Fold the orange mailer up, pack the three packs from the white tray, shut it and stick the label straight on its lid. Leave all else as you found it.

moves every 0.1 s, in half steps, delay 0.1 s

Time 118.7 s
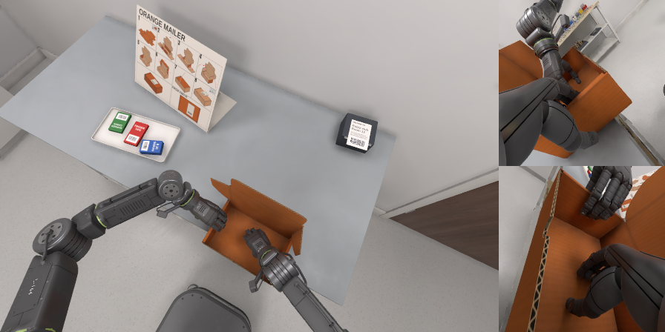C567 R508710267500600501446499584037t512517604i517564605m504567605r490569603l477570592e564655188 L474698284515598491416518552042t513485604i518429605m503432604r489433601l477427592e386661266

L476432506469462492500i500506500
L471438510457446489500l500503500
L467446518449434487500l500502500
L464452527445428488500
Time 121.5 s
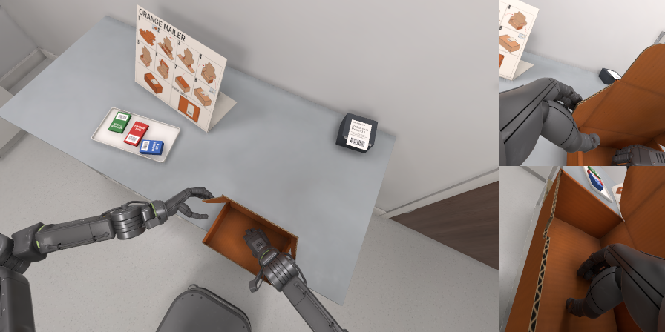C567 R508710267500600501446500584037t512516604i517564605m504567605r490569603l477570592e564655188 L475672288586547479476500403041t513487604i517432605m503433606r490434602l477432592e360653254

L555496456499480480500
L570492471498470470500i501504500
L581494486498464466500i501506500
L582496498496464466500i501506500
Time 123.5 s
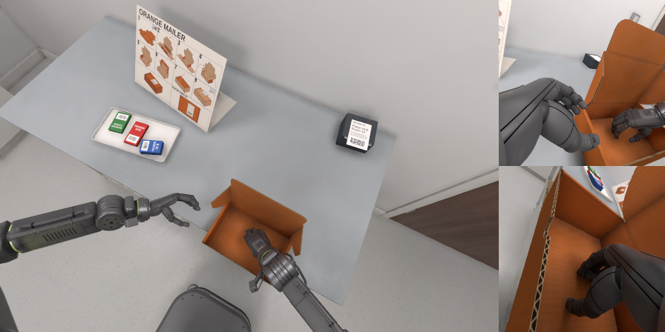C567 R508710267500600501446500584037t512516604i517564605m504567605r490569603l477570592e564655188 L462675285574553459451500413039t513487604i518434605m503435605r490434603l477432592e352639252

hold
L502500500
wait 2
L504500500
L506502500
hold
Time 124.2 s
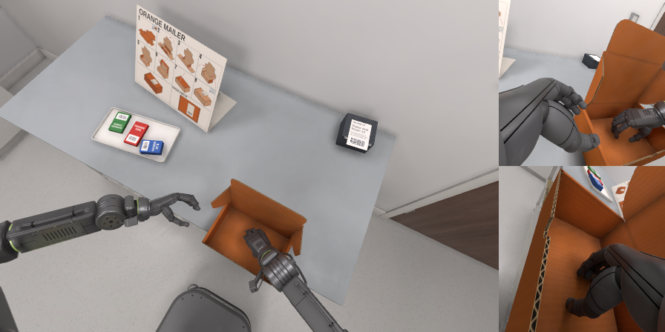C567 R508710267500600501446500584037t512516604i517564605m504567605r490569603l477570592e564655188 L462675285574553458451500413039t513487604i518434605m503435605r490434603l477432592e353639252

hold
hold
R504484494498504500500t501499500i500501500m500496500r500492500l500493500
R503448492496510502500t501509499i500496500m500494500
R501410490497532508500t503525494i500487498m500489499
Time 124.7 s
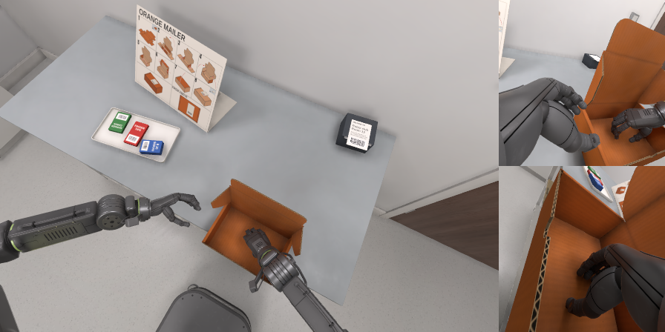C567 R508709267500600500447500585038t512515604i517565605m504566605r490565603l477567592e565654187 L463676286574553458451500413039t513487604i518434605m503435605r490434603l477432592e353640252

R499384484497556516500t504538485i500479495m500487497
R494388464497572520500t499494502i500501501m500499501r500500499
R494424464499558518500i500508502m500503501
R496460474499536512500
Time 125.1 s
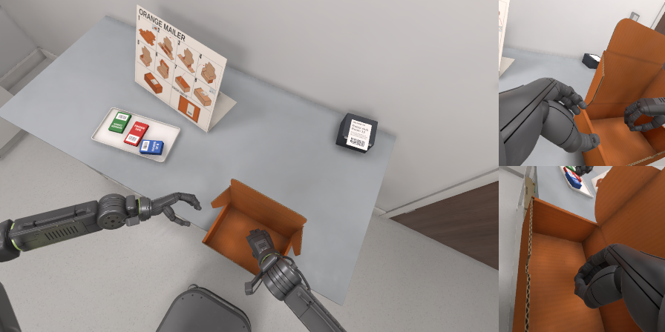C567 R508693264492600499472498596006t514537600i518554604m504557604r490561602l477563592e568651184 L463675285574553458451500413039t513487604i518434605m503435605r490434603l477432592e353639252

hold
Ri500501500
hold
hold
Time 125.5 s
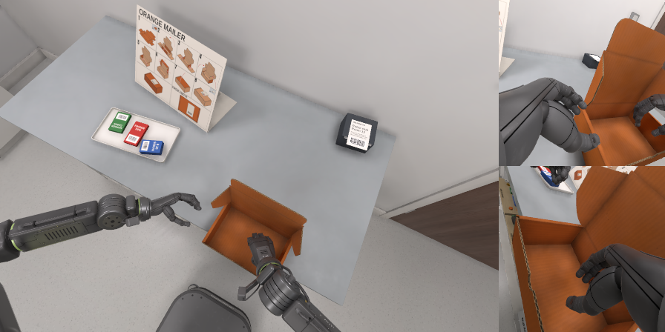C567 R507690262489599500482498598030t512518605i517561605m504561605r490561602l477563592e568651183 L463676286574553458451500413039t513487604i518434605m503435605r490434603l477432592e353639252

R499486484500512504500 L500498496
R496476468499526508500 L500496498
R490476439499548514500
R486490419497566518500e512512467
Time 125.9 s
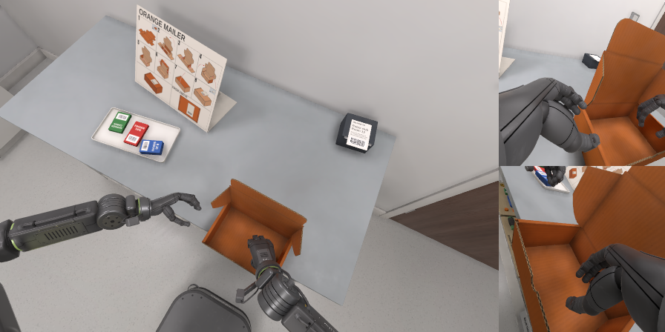C567 R507688258485599501494498600030t512518605i517561605m504561605r490561602l477563592e569651181 L463675286574553458451500413039t513487604i518434605m503435605r490434603l477432592e353639252

R487526425497574520500e506514476
R492560444497572520500e499518486
R496582470497550516500e493526492 L500500498
R497582486499528510500t501505499i500497500m500498500r500498500l500498500e491532493
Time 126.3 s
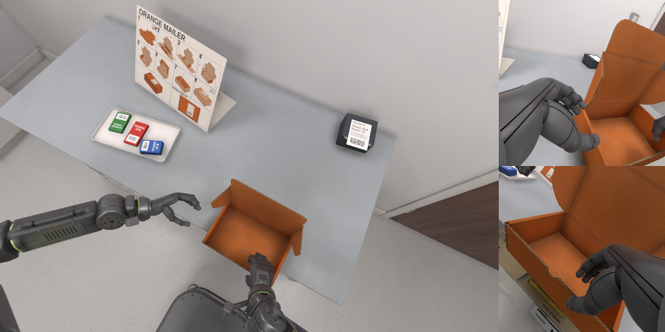C567 R505694249476597507531500595030t512518605i517561605m504561605r490561602l477563592e569654178 L463675286574553458451500413039t513487604i518434605m503435605r490434603l477432592e353639252

R500560494t501507499i500495500m500496500r500496500l500496500
R500534496m500496500
Rt500504500i500495500m500496500r500496500l500496500
Ri500495500m500495500r500496500l500495500
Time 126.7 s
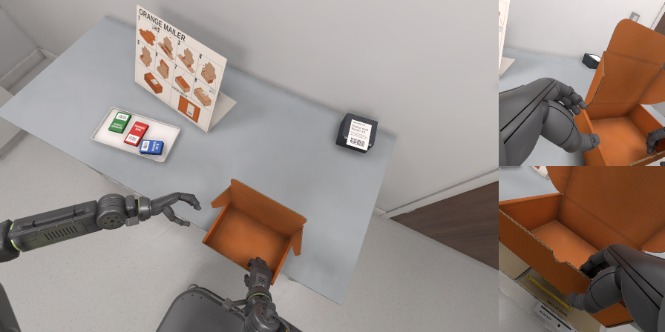C567 R505702248475596508535501594019t513524604i517556605m504557605r490558602l477559592e569657177 L463675286574553458451500413039t513487604i518434605m503435605r490434603l477432592e352639252

Rt500502500i500495500r500496500l500495500
Rt500503500i500495500m500495500r500496500l500494500
R500498498t500503500i500495500m500495500r500496500l500494500
Rt500503500i500495500m500495500r500496500l500494500
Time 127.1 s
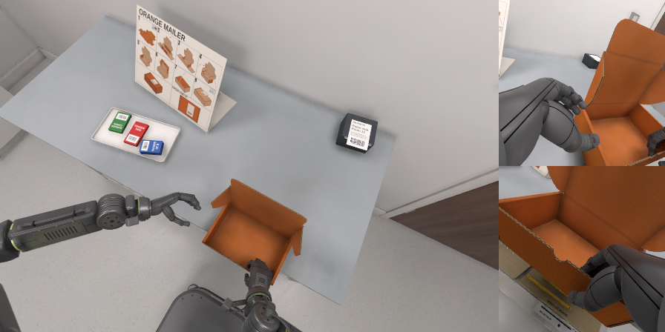C567 R505702248475596508535501594011t513527604i517550605m504551605r490553602l477553592e569657177 L463675286574553458451500413039t513487604i518434605m503435605r490434603l477432592e352639252

Rt500503500i500494500m500495500r500496500l500494500
Rt500504500i500494500m500495500r500496500l500494500
Ri500494499m500495500r500496500l500495500
Rt500504500i500499499m500495500r500496500
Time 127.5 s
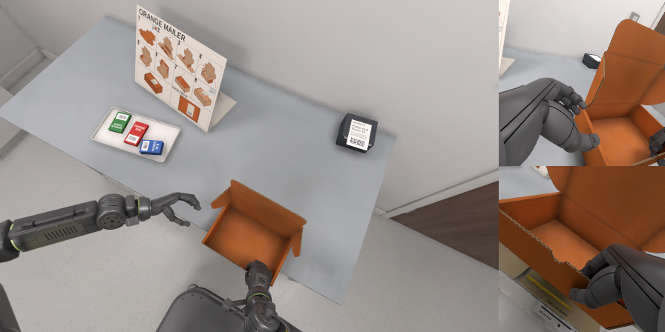C567 R504702248475596508535501594002t513530604i518545606m504545605r490548602l476546592e569657177 L463675286574553458451500413039t513487604i518434605m503435605r490434603l477432592e352639252

Rt500506498i500494498m500499499r500494500l501496500
Rt502523490i499486494m500496497r500492500l501496500
Rt505535478i498477489m500492494
Rt506538474i496475486m501490494
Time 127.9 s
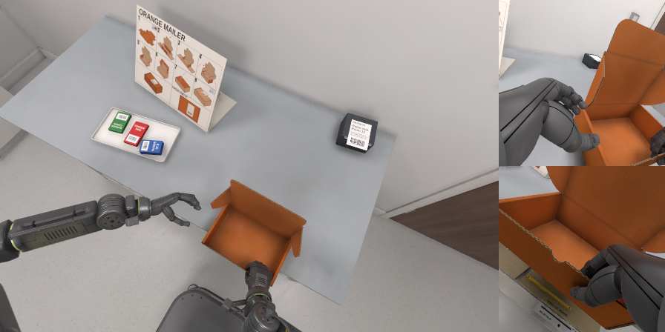C567 R504702248475596508535501594000t514533604i521543606m503543604r490541603l477541592e569657177 L463675286574553458451500413039t513487604i518434605m503435605r490434603l477432592e352639252

Ri494475486m501490494r501494497l500499499
Rr502492496l500499499
Ri497474485l501497499
Rl501498499
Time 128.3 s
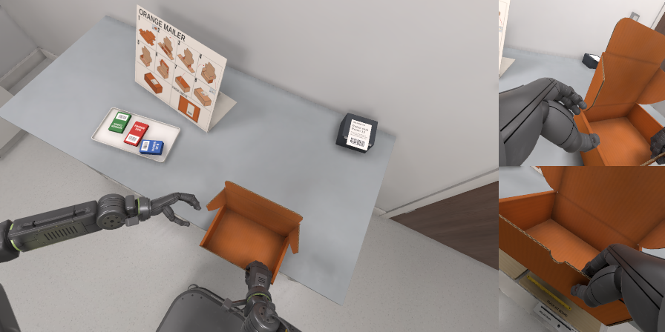C567 R504702248475596508535501594000t514534603i518543606m504543604r490541603l477540592e569657177 L463675286574553458451500413039t513487604i518434605m503435605r490434603l477432592e352639252

hold
R502500500
R509500515500498500500
R516498531500496500500
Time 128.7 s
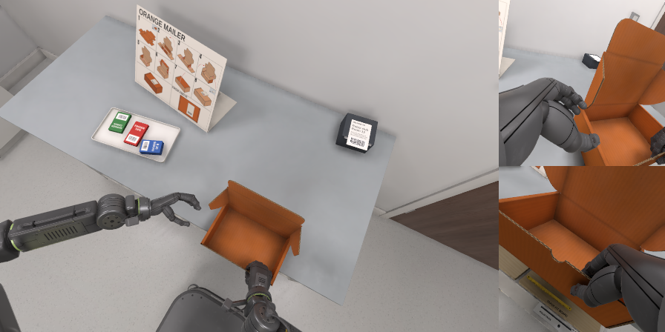C567 R505702249475596508535501594000t514534603i518543606m504542604r491540602l477539591e569657177 L463675286574553458451500413039t513487604i518434605m503435605r490434603l477432592e352639252

R516498531
Rm500491496r500495497
hold
R500498500
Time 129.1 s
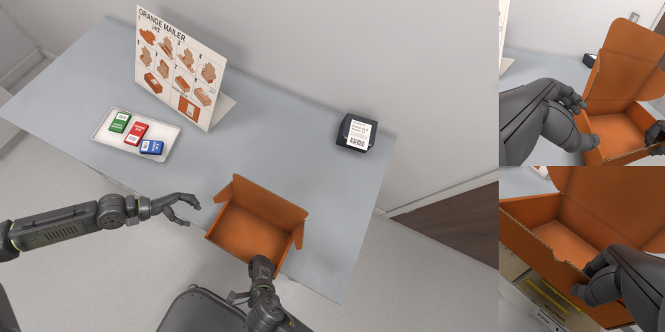C567 R507702253474596508533501594000t514534603i518544606m501542604r490540602l478539591e569656178 L463675286574553458451500413039t513487604i518434605m503435605r490434603l477432592e353639252

hold
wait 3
R502500496t504537475m503491495r501494497 L498498496
hold
hold
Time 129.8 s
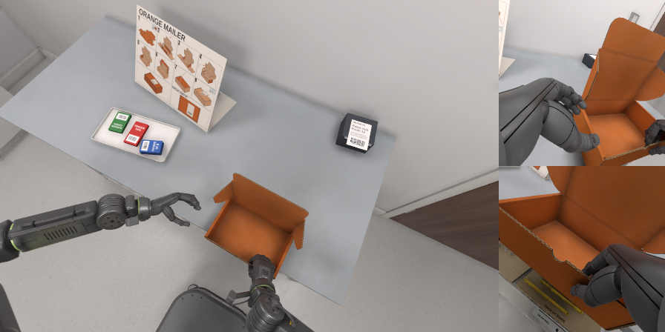C567 R507701253474596508533501594000t513534603i518544606m501542604r489540602l478539591e569656178 L463675286574553458451500413039t513487604i518434605m503435605r490434603l477432592e352639252

hold
hold
B502502500
B508509500
Ri497473484r503493497 B516520500
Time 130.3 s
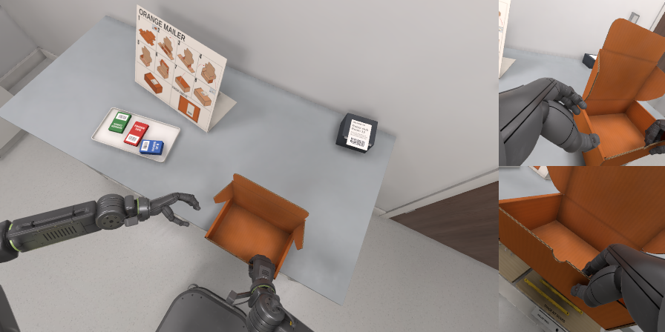C567 R507701254474596508533501594000t513534603i518544606m502541604r489539602l478539591e568656179 L462675286574553459451500413039t513487604i518434605m503435605r490434603l477432592e352639253

B524531499
B531539499
Rt503537475r500495497 L494502504500500500500 B537545499
B541550499
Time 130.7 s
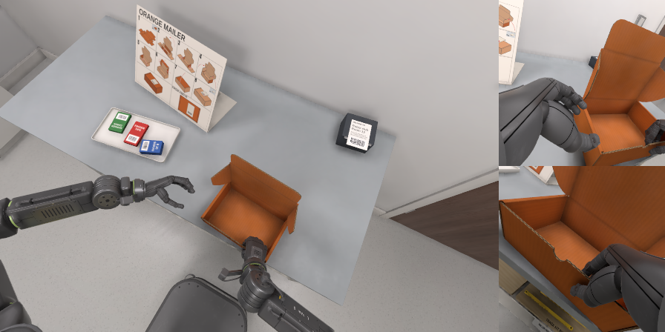C567 R499702271474596508533501594000t514533604i518544606m502541604r491538602l478539591e560656196 L455675304574553458451500413039t513487604i518434605m503435605r490434603l477432592e344639271

B542552499
B541551499
Rr502494497 B539548499
B534542499
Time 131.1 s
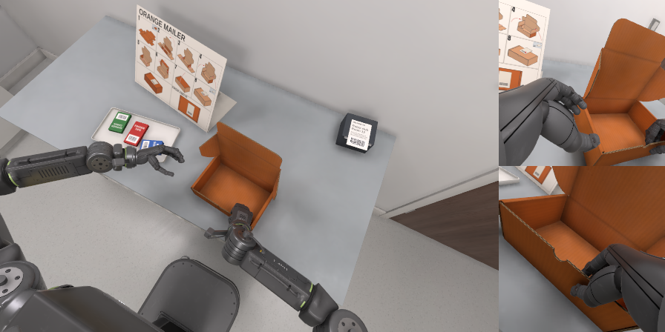C567 R489702296475596508534501594000t514533604i518544606m502541604r489538602l478539591e550656220 L444675329574553458450500413039t513487604i518434605m503435605r490434603l477432592e334639295

B528535499
B520525500
B512515500
hold
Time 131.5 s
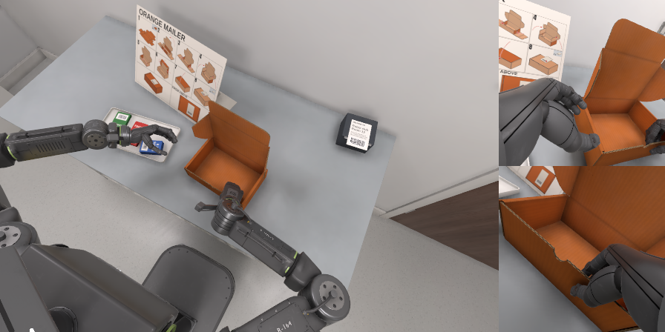C567 R483702309475596508534501594000t514533604i518544606m502541604r489538602l478539591e545656233 L439676343574553458450500413039t513487604i518434605m503435605r490434603l477432592e329639309

hold
hold
hold
hold
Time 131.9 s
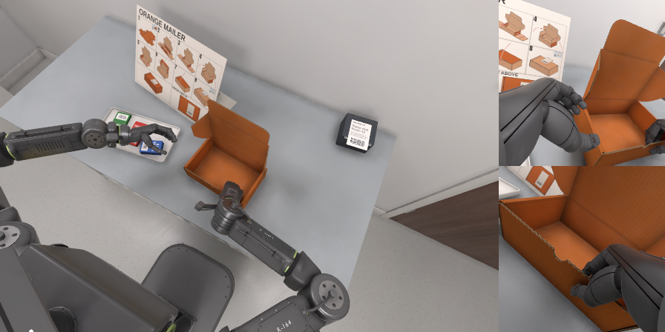C567 R483701309474596508534501594000t514533604i518544606m502541604r489538602l478539591e545656233 L439675342574553458450500413039t513487604i518434605m503435605r490434603l477432592e329639309

hold
hold
hold
R504498498500496500500 L477508516519516507500t500505500i500495500m500495500r500495499l500495500
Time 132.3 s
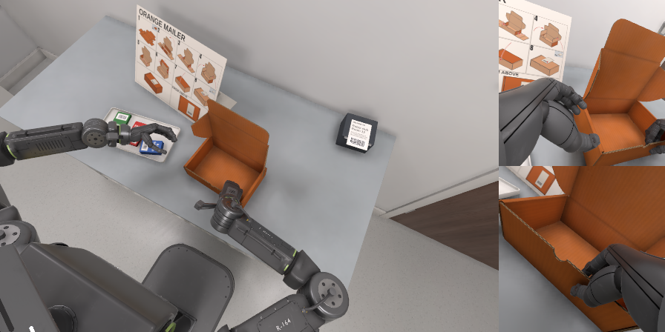C567 R483702309475596508534501594000t514533604i518544606m502541604r489538602l478539591e545656234 L439675342574553458450500413039t513487604i518434605m503435605r490434603l477432592e329639309

R506498500500490500500t502537475i497472483r502494496 L454518533537534514500t500511500i500490500m500489500r500489499l500490499
R510498501500486500500 L429526549554552520500t500516500i500485500m500484500r500484500l500487497
R510500501500482500500 L418528558564564524500i500488500l500490497
R510500501500484500500t499521490i499485493m502496497r501497499 L410530560572570525500m500493500
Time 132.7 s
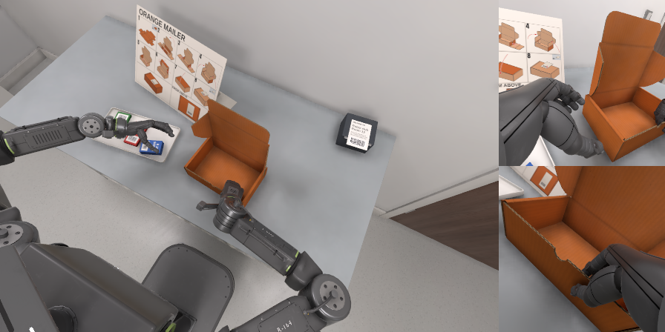C567 R484701309474596507528501596000t513533604i518544606m502541604r489537601l478539591e546655232 L430679349559569457432513428067t513500605i518420606m503420605r490420603l477420589e328640308

Rt501500500i501500500m500501500r500501501 L406532563576572527500
Rt500499500i501501500r500502500l500501500 L402536563576572527500
Rt501499500i501501500m499501500r500502500l500502500 L402538563576572529500
Rt500499500i500501500m499502500r500503500l499503500 L402538563576572531500
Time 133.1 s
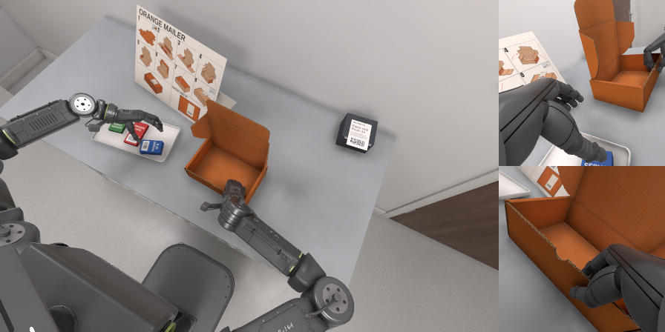C567 R485702310474596505523501597001t514531604i518546606m502542604r489539601l478539591e546654231 L414686359534590472409524467072t513503604i518418605m503418605r490418603l477417589e330643310

Rt500498500i500502500m499503500r500503500l499504500 L406538559576574531500
Rt499492500i500513500m500511501r499512500l499513501 L411536554576574531500
Rt499486500i500517499m500514501r500520501l500515501 L419534548576572531500
R502470498t499496500i500504499m501506501r500510501l500509501 L436526536564560526500
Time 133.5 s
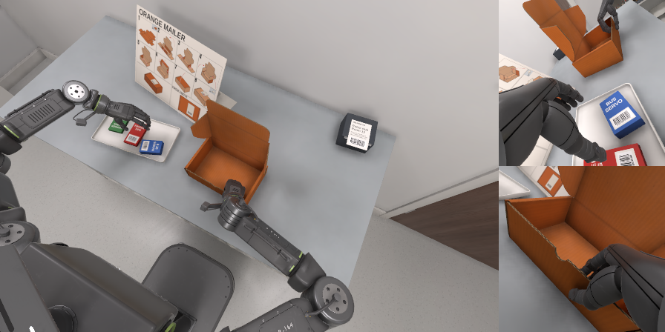C567 R485702310474596505523501597017t513524604i518555606m501551605r488549602l476550592e546654231 L400692369514599502402514513072t513503604i518418605m503418605r490418603l477417589e333644312

R506420496t500495500i500503499m502507500r501509500l500508500 L459516521543540519500
R527386484502500504500t500493500i500504500m502509500r501508500l500510500
R560382468507502514500t500488500i500511500m501514500r501510500l500514500e539430427
R599404449512504525500t500491500r500510500l500512500 L500498498
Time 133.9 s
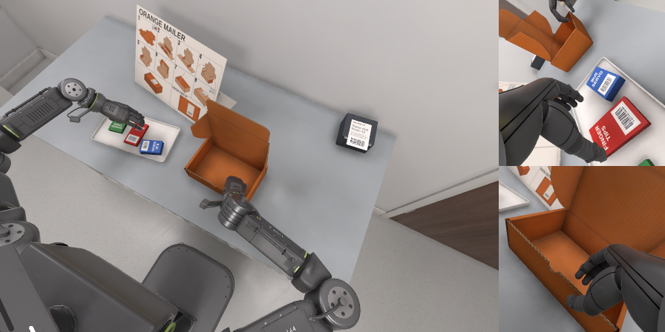C567 R488688308472596506524500597034t513516604i518562606m503562605r490562602l477563592e549647228 L394694373509598519405502532072t513503604i518418605m503418605r490418603l477417589e332644311

R630434437519508541500m500506500
R649452448523510551500r500504500
R659456479526512556500
R663452515528514558500
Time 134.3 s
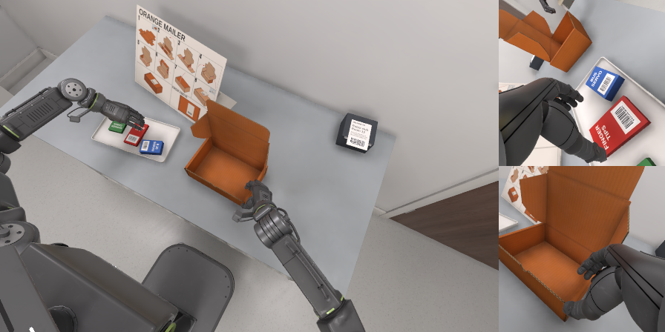C567 R508679300451585517527497596044t513511604i518567606m503568605r490568602l476569592e554639201 L394694373508598519405502532072t513503604i518418605m503418605r490418603l477417589e332643312

R665448541530516558500
R639454543527514548500
R592468530520510531500
hold
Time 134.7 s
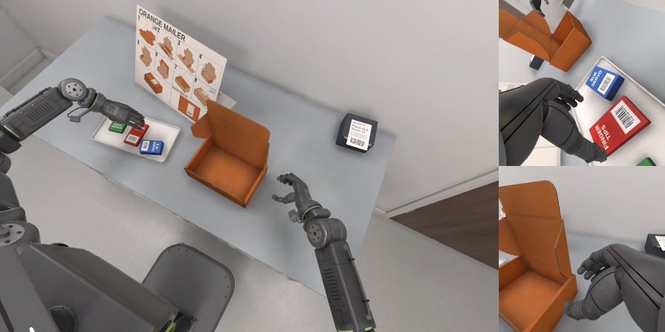C567 R530671307432566531535492593044t513511604i518567606m503568605r490568602l476570592e553639196 L395694373508598519405502532072t513503604i518418605m503418605r490418603l477417589e332644312

hold
hold
hold
L498526500t500501500i500499500m500499500
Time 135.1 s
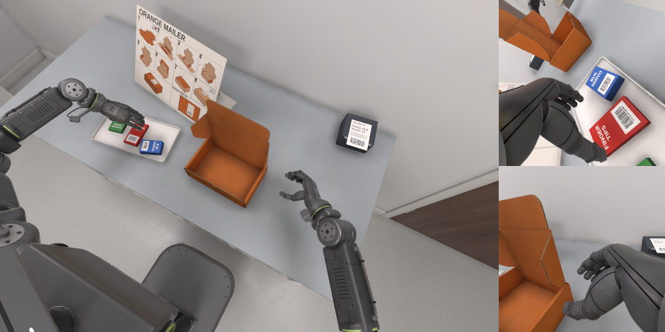C567 R532670307431564533536491593044t513511604i518567606m503568605r490568602l476570592e553640196 L394694373508598519405502532072t513503604i518418605m503418605r490418603l477417589e332643312

L498550502
L498566502
L498566500
L498560500
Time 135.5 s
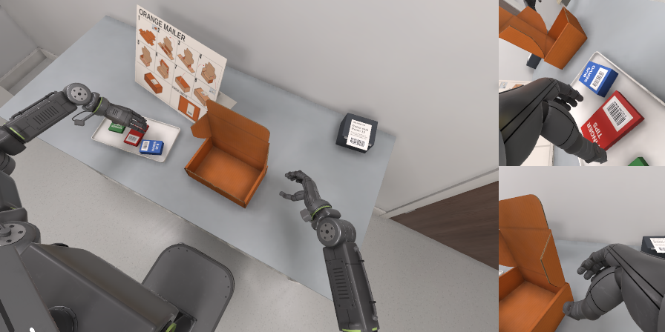C567 R532671307431564533536491593044t513511604i518567606m503568605r490568602l476570592e553640196 L394703374508598519405502532074t513504604i518417605m503418605r490418603l477417589e334647312

L498552498
L498534498
L500518498t500497500i500503500m500503500r500501500l500501500
R500498498 Lt500491500i500508500m500509500r500507500l500505502
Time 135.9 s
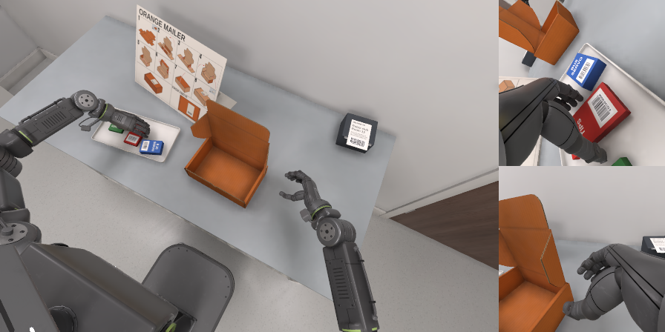C567 R531671307431564533536491593044t513511604i518567606m503568605r490568602l476570592e553640196 L394709374508598519405502532073t513504604i518418605m503418605r490418603l477418589e335649312

Lt500488500i500512500m500513500r500511500l500508503
Lt500488500i500511500m500512500r500510500l500509503
Lt501496500i500502500m500501500
Lt501487500i500506500m500502500r500505500l500506500
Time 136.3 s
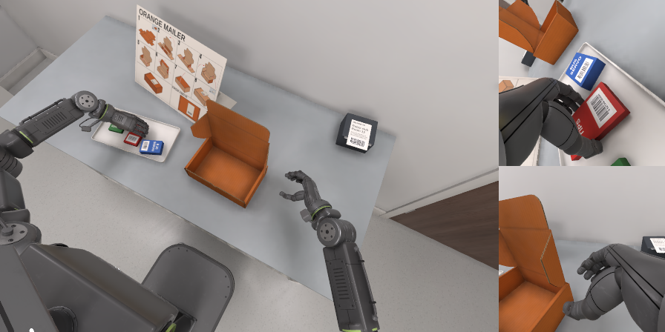C567 R532670307431564533536491593044t513511604i518567606m503568605r490568602l476570592e553640196 L394709374508598519405502532053t512494604i517428605m503429605r490429603l477427592e335649312

Lt501479498i500509500m500505499
Lt502477497i500511499
Lt502477496i500513499m500508499r500503499l500501500
Li500514499m500509499l500503500
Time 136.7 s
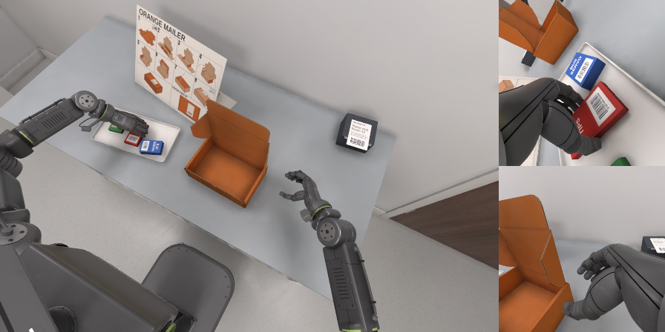C567 R532670307431564533536491593044t513511604i518567606m503568605r490568602l476570592e553640196 L394709374508598519405502532049t513491604i518429605m503429605r490430602l477431591e335649312

Lr500504499
hold
Lm501509499
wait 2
L500488498
L500466496
L505414492
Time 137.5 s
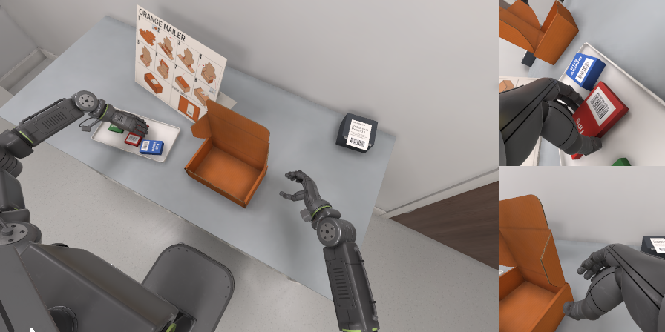C567 R532670307431564533536491593044t513511604i518567606m503568605r490568602l476570592e553640196 L394708374508598519405502532049t513491604i518429606m504429606r490433602l477434591e335649312

L515366481t500477496r500502500
L543350449
L573364417500502500500
L603396387
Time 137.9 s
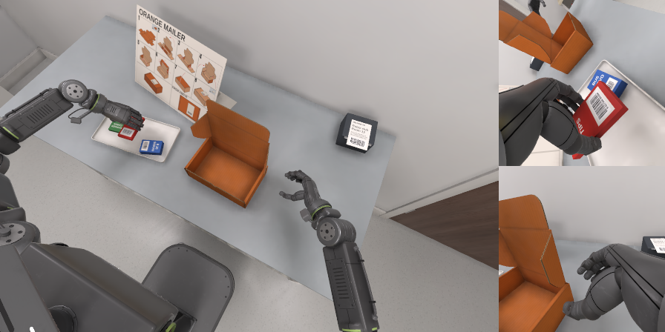C567 R531670307431564533536491593044t513511604i518567606m503568605r490568602l476570592e553640196 L399688368508598520405501532049t513491604i518429606m504429606r490433602l477434591e331642310

L624422375500504498500
L644448378e528506526
L661468389498504498500e560526550
L674484404498504498500e591542568
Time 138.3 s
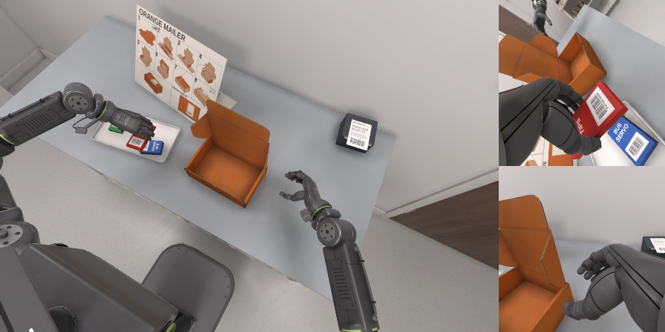C567 R532670307431564533536491593044t513511604i518567606m503568605r490568602l476570592e553640196 L420678350508598520406501533049t512491604i518429606m504429606r490433602l477434591e333641313

L683494415e622550578
L687498421e642550577
L689500423500504498500e657548569
L691502425e673536560
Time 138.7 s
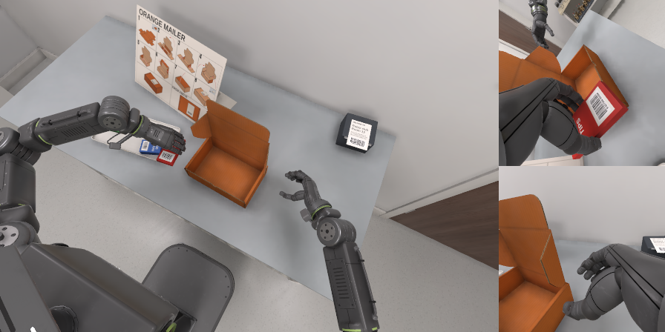C567 R532670307431564533536491593044t513511604i518567606m503568605r490568602l476570592e553640196 L448677337508598519406501535049t512491604i518429606m504429606r490433602l477434591e353649324

L692504429
L692512441
L687528455
L658572471
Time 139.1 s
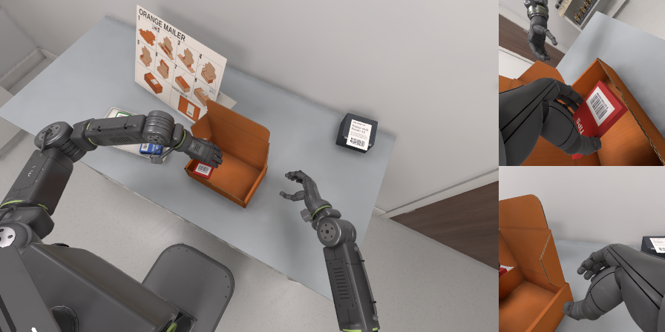C567 R532671307431564533536491593044t513511604i518567606m503568605r490568602l476570592e553640196 L478679328508598518407501536049t512491604i518429606m504429606r490433602l477434591e381653330

L619616484
L570640491
L532638496
L508616497
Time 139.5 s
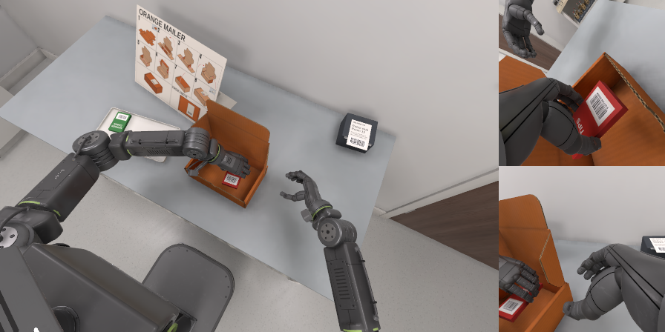C567 R532671307431564533536491593044t513511604i518567606m503568605r490568602l476570592e553640196 L493698326508598518407501536049t512491604i518429606m504429606r490433602l477434591e395661326

L500590498
L498558498
Lt501483498i499510499m500507499r500501500
Lt500494500i500503500m500502500
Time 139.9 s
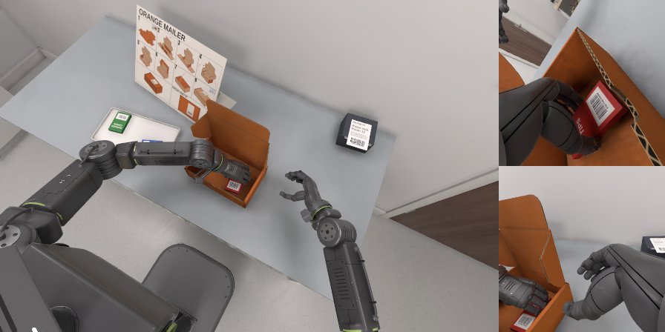C567 R532670307431564533536491593044t513511604i518567606m503568605r490568602l476570592e553640196 L494709326509598519407502536049t512491604i518429606m504429606r490433602l477434591e395667323

Lt500501500i500499500m500499500r500499500l500499500
Lt500501500i500499500m500498500r500498500l500498500
Lt500501500i500498500m500498500r500497500l500497500
Lt500502500i500498500m500498500r500496501l500497500
Lt500507500i500494500m500495500r500491501l500493500
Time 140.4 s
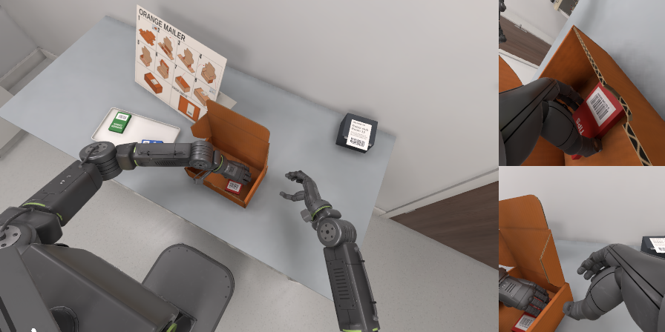C567 R532670307431564533536491593044t513511604i518567606m503568605r490568602l476570592e553640196 L494709326509598519407502536054t513494605i518427606m503427606r489432601l476431591e395667323

Lt500509500i500493500m500494500r500489500l501491499
Lt500506500i500495500r500487500
Lm500498500r500493500
Lt500499500i500500499r500498500l500498499
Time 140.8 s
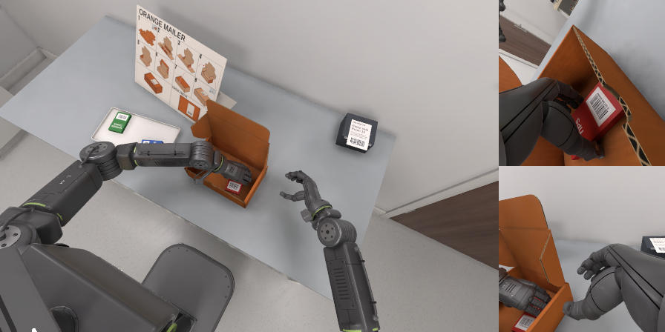C567 R532671307431564533536491593044t513511604i518567606m503568605r490568602l476570592e553640196 L494710326509598519407502536067t512501605i518421606m503421606r489420602l477422591e395667323

Lt501492501i500503501m500502500r500502500
Lt501483501i500508501m500505500
Lt501476499i500512501m500507499
Lt501480499i500510500
